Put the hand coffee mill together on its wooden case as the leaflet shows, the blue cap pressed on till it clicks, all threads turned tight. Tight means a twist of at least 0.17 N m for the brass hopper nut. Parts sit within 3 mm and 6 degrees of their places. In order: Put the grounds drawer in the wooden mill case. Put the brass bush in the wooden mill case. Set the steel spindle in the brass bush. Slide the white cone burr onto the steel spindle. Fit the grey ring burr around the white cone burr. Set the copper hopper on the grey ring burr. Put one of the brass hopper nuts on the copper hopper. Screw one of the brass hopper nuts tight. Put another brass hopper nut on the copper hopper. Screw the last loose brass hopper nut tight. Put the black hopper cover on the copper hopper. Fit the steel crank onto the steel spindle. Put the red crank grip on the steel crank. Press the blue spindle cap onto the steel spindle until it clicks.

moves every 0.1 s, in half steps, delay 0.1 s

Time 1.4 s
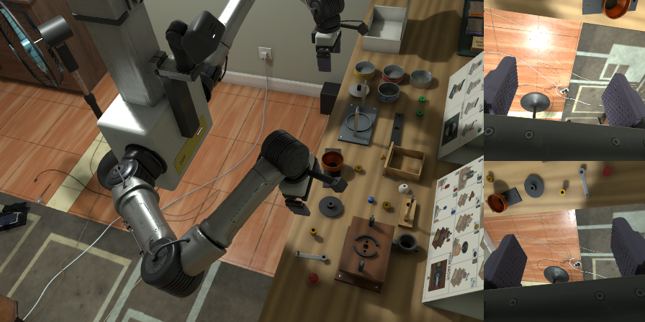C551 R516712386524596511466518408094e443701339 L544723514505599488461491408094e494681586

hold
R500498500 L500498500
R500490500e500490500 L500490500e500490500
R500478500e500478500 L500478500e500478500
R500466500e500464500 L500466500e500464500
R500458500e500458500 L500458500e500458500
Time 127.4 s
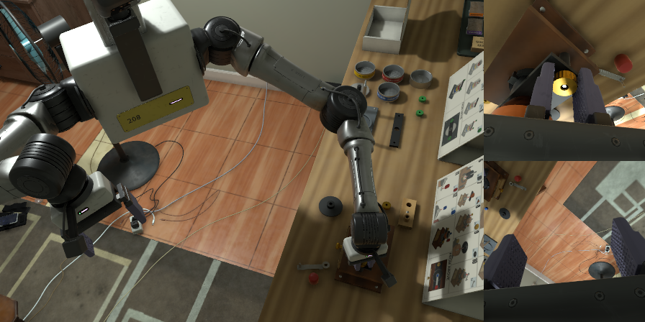C551 R429660338525596491413518454094e343648352 L548773368500600500401500483024e544710448

hold
hold
L502500500500502500510
L502500500500502500505
hold
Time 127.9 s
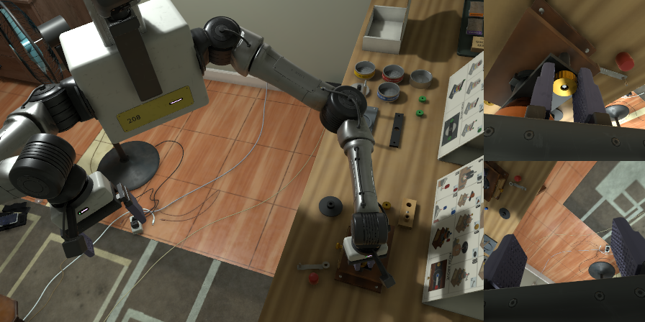C551 R429660338525596491413518454094e343648352 L548773368500600500401500484026e544710448

hold
L498500500
hold
hold
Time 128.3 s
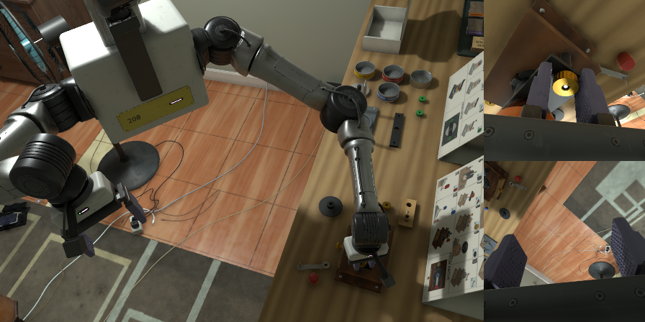C551 R429660338525596491413518454094e343648352 L548773368500600500401500485029e544710448

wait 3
L500486500
L506472501500498500500
L535466498500490500500
L565472497500480500524
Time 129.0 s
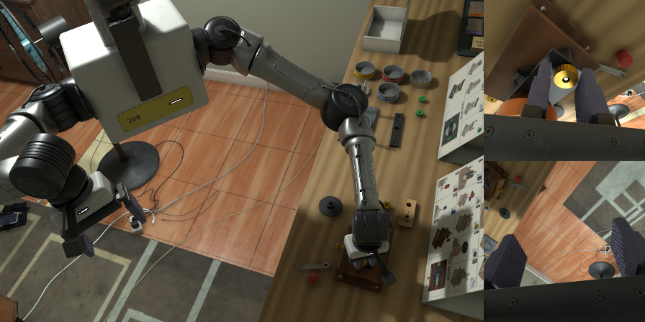C551 R429660338525596491413518454094e343648352 L550769368500600500402500482029e545708449

L589476499500470500500
L601480503500462500500
L603484516500456500500
L598486533500454500500
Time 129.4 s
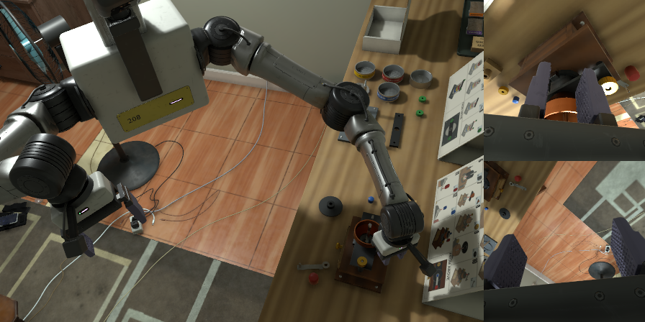C551 R429660338525596491413518454094e343648352 L570764369499600500409499458040e545705446

L590490556500452498500
L578496575500450498500e531488554
L564500586500448498500
L553504594500446500500
